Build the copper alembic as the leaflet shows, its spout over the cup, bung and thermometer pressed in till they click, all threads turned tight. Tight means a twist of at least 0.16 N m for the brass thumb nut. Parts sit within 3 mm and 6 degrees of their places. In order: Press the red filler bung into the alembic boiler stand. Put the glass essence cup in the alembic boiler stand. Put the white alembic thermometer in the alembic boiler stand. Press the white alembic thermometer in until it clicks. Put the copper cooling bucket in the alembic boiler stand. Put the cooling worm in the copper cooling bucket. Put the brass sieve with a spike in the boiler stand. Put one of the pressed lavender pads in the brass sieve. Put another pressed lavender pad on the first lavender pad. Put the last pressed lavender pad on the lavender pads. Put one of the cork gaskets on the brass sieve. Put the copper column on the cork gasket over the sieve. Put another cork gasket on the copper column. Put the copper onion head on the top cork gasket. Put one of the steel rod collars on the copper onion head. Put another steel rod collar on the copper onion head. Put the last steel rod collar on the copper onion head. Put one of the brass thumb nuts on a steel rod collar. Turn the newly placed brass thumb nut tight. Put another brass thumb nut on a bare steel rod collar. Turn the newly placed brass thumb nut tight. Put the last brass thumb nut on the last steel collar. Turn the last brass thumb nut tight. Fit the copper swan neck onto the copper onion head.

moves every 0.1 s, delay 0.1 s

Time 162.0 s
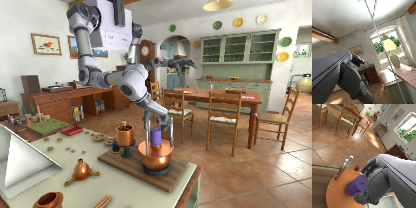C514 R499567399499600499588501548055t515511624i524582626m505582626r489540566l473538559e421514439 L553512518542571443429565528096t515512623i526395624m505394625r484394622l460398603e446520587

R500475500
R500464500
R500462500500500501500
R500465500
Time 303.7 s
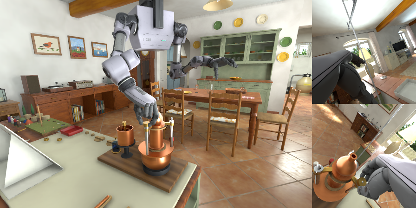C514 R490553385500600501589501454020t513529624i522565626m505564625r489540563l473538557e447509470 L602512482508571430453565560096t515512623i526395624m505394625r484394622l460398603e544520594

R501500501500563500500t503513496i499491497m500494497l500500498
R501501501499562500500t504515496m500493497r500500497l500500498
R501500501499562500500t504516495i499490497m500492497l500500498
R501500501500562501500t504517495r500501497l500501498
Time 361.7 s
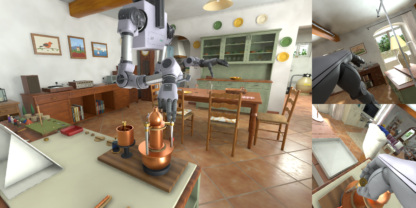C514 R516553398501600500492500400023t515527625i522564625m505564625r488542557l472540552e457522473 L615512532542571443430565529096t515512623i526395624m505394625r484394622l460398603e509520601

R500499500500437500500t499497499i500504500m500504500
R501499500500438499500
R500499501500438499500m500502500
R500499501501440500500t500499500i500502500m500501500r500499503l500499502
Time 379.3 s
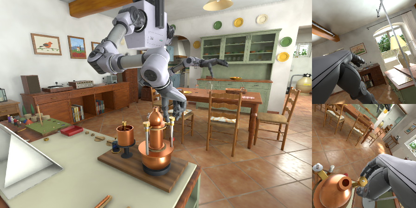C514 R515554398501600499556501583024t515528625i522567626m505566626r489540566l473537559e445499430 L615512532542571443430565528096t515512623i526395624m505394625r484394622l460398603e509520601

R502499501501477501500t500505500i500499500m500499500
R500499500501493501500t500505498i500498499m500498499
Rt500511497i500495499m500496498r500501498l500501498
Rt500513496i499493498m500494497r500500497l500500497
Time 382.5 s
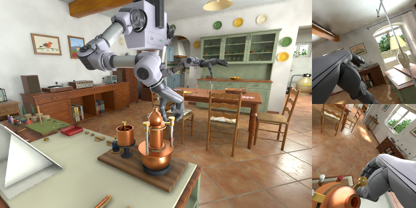C514 R515554398499600499586501551030t515524625i522569626m505569625r489540565l473537559e432494431 L615512532542571443430565529096t515512623i526395624m505394625r484394622l460398603e509520601

R501498500501438500500t500506500i499494500m500495500
R501498501502452500500
R501499501502476501500t500505500i500499500m500501500
Rt500504499i500498499m500499500l500500499
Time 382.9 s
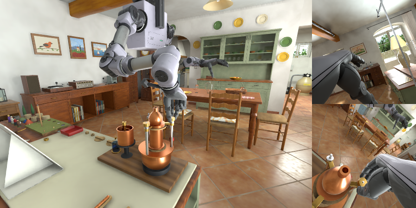C514 R515553398500600501538499592022t515528625i522565626m505566625r489540566l473538560e452501431 L615512532542571443430565528096t515512623i526395624m505394625r484394622l460398603e509520601

Rt500510497i500494498m500496498r500500498l500500498
Rt501516495i499491497m500492497r500500497l500500497
Rt502528489i499485495m500487495
R501500499499499500500t505542479i498478492m500481491r500500497l500500498
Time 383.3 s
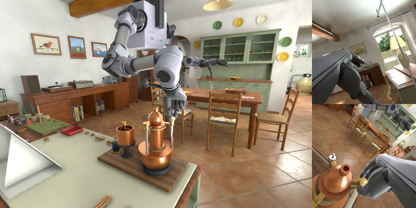C514 R515554398499600501538499593019t515530624i522563625m505564625r489540564l473538557e453501431 L615512532542571443429565529096t515512623i526395624m505394625r484394622l460398603e509520601

Rt505543476i498477491m500479490r500500497l500500498
Rt505543476i498477490m500478489l500500498
Ri498477490r500500497l500500498
Rl500500498
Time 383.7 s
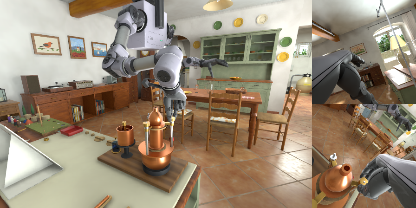C514 R515554398499600500537500593017t515532624i522562625m505564625r489540560l473538555e453501431 L615512532542571443429565529096t515512623i526395624m505394625r484394622l460398603e509520601

Rr500501497l500501498
R502499500500505500500
R502499500500513500500
R502499500499518499500r500501498l500501498
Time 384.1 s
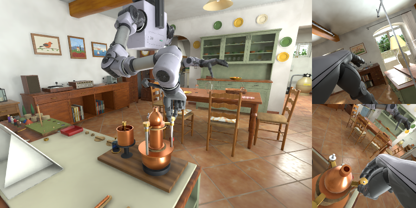C514 R515554398499600500541500591017t515532624i522562625m505565625r488541558l473539553e453501431 L615512532542571443429565529096t515512623i526395624m505394625r484394622l460398603e509520601

R502499499499520499500
R503499499500520499500
R504499498500520499500
R504499498499517499500t512543476i498479491m500476488r500501500l500501500
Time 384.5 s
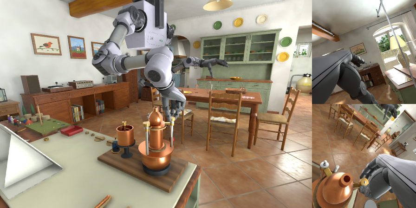C514 R514554399499600501567500574017t510531623i522562625m505565625r488542556l472539551e441497430 L615512532542571443429565529096t515512623i526395624m505394625r484394622l460398603e509520601

R503499498499512500500
R503499498500509500500
R503499498500508499500
R503499498499507499500t515543476
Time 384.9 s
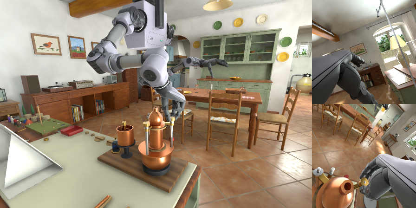C514 R514554399499600501577500564016t508532623i522561625m505565625r488543556l472540551e436496430 L615512532542571443429565529096t515512623i526395624m505394625r484394622l460398603e509520601

R503499497499507499500
R501499499500499500500
Rt516543475
R501500499500498500500
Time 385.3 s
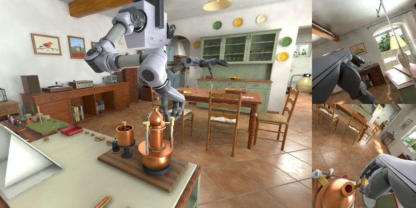C514 R515554399499600501577500564017t510531623i522561625m505565625r488543556l472540551e435495430 L615512532542571443429565529096t515512623i526395624m505394625r484394622l460398603e509520601

hold
hold
R502499499t510531487i499485495m500484493
R503499499499501499500t502508498i500496499m500496499
Rt500499500i500501500m500501500
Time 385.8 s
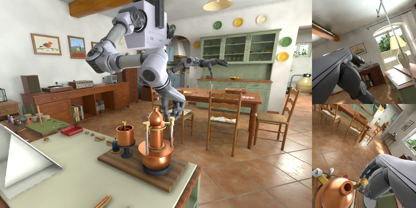C514 R515554399500600501577500564018t511530624i522562625m505565625r488543556l472540551e436496430 L615512532542571443429565529096t515512623i526395624m505394625r484394622l460398603e509520601

hold
Rt501501500i500501500m500501500
Rt501501500m500501500
Rt500498499i500503499m500504500
Rt502494499i501506499m500506500r500498504l500499503
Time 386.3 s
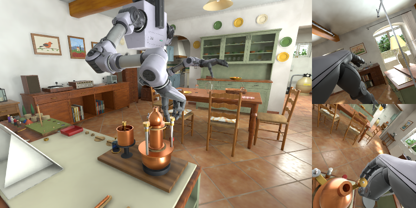C514 R515554399500600500577500564023t511527624i522564625m505566625r488543556l472540551e436496430 L615512532542571443429565529096t515512623i526395624m505394625r484394622l460398603e509520601

Rt504494500i501507500m500504500r500499505l500499504
Rt503497501i500504501r500499505l500499504
R500491500t502500501i500500501m500499500r500499505l500499504
R500480499t501502500r500499505l500499504
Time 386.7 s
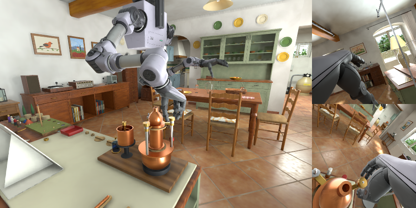C514 R515553399500600500577500564034t514522624i523571625m505571625r488542561l473539555e436495430 L615512532542571443430565529096t515512623i526395624m505394625r484394622l460398603e509520601

R501477488500508503500i500499500r500499504l500499503
R502482475500518506500l500499502
R502490468501525508500
R499496469501527508500t500499500i500501500
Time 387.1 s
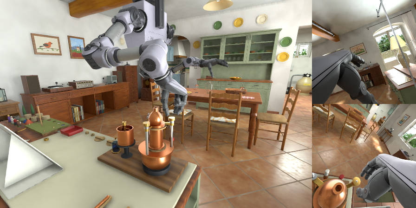C514 R516545392495600501586504550031t515524624i523570625m505570625r489540566l473538559e436490426 L615512532542571443430565529096t515512623i526395624m505394625r484394622l460398603e509520601

R494500473501528508500
R490501475500528509500i500501500m500501501
R486502478500528509500
R485503483500528509500t500499500i500501500m500501500
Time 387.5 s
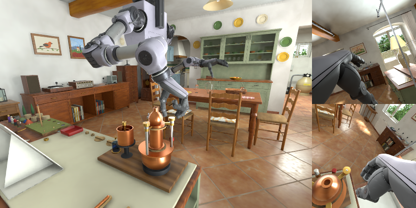C514 R512545381484598507598515513033t515523624i523571625m505571625r489540566l473537559e435489425 L615512532542571443429565529096t515512623i526395624m505394625r484394622l460398603e509520601

R481504486500528509500
R480504489500527508500
R478503492500527508500m500501500
R477503494500528509500t500499500i500501500
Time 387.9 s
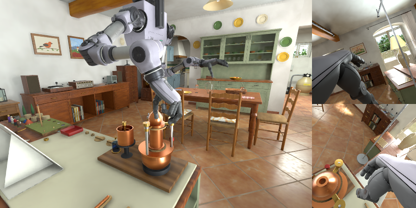C514 R504546376476596516593527474034t515522624i523572625m505571625r489540566l473537559e430486425 L615512532542571443429565529096t515512623i526395624m505394625r484394622l460398603e509520601

R476504495501528509500
R475504496501528509500
R472503496501527509500
R470503497500526508500
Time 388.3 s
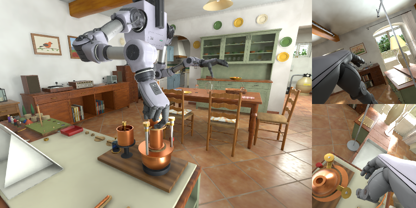C514 R494548374473592527571538441036t515522624i523572626m505572625r489540566l473537559e424481425 L615512532542571443429565529096t515512623i526395624m505394625r484394622l460398603e509520601

R470503495500524507500
R474502494500519506500
R484501494501511504500
R494500497500504501500
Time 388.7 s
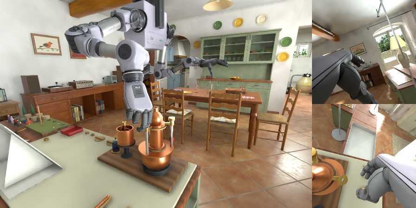C514 R482548372474590536546544423036t515522624i523572626m505572625r489540566l473537559e420474423 L615512532542571443429565529096t515512623i526395624m505394625r484394622l460398603e509520601

R499500500500501500500
hold
hold
B500500496
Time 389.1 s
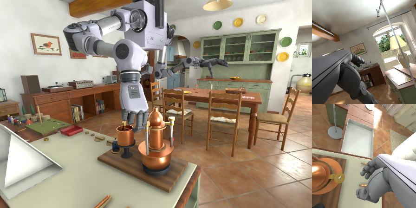C514 R481548372474589537544545422036t515522624i523572626m505572625r489540566l473537559e420473423 L615512532542571443430565529096t515512623i526395624m505394625r484394622l460398603e509520601

B500500487
B500500476
B500500463
B500500453
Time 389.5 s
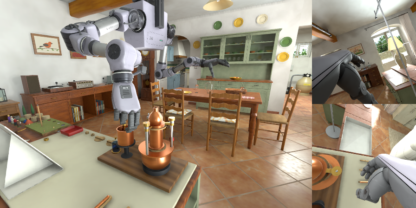C514 R474548373476589538541545420036t515522624i523572626m505572625r489540566l473537559e416473425 L614512526539571441431565532096t515512623i526395624m505394625r484394622l460398603e511520600

B500500443
B500500434
B500500427
B500500423
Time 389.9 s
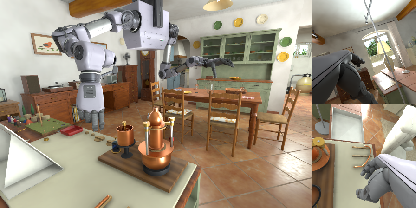C514 R440548378484589542524545414036t515522624i523572626m505572625r489540566l473537559e393473442 L609512501527571435439565545096t515512623i526395624m505394625r484394622l460398603e523520593

B501500421
B501500420
B500500419
B500499421
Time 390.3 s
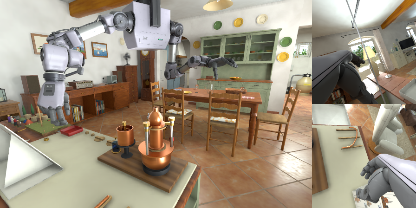C514 R409548390493590544506544411036t515522624i523572626m505572625r489540566l473537559e377473460 L599512476513571430449565556096t515512623i526395624m505394625r484394622l460398603e532520586

B500499425
B500500431
B500500438
B500500448
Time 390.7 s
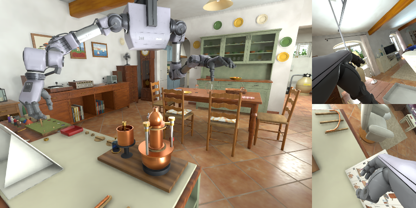C514 R376548412503589545485545412036t515522624i523572626m505572625r489540566l473537559e360473491 L581512452497571429464565567096t515512623i526395624m505394625r484394622l460398603e542520572

B500500460
B500500471
B500500483
hold
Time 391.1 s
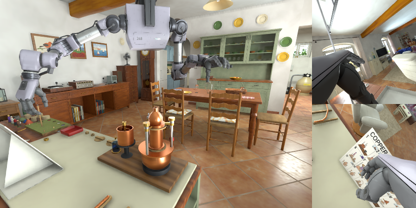C514 R365548423507589544477545413036t515522624i523572626m505572625r489540566l473537559e356473502 L572512443490571430470565570096t515512623i526395624m505394625r484394622l460398603e545520566

hold
hold
hold
hold
R492509500497505501500
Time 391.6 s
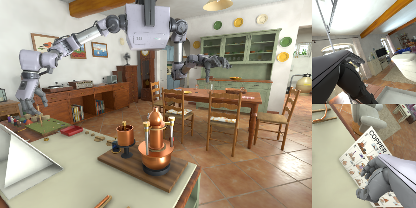C514 R365548423507589544477545414036t515522624i523572626m505572625r489540566l473537559e356473502 L572512443490571430470565570096t515512623i526395624m505394625r484394622l460398603e545520567

R484519500494511503500
R479528508494515507500
R478532516494515510500
R478534524495516510500
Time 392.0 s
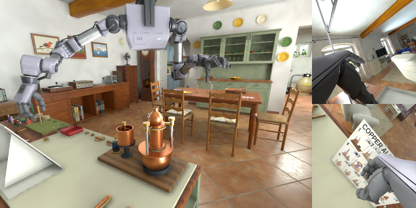C514 R358557424507593537461537416036t515522624i523572626m505572625r489540566l473537559e359479508 L572512443490571430470565570096t515512623i526395624m505394625r484394622l460398603e545520567

R479532528495516509500
R479531530495517508500
R481528529495517506500
R480527530494519505500
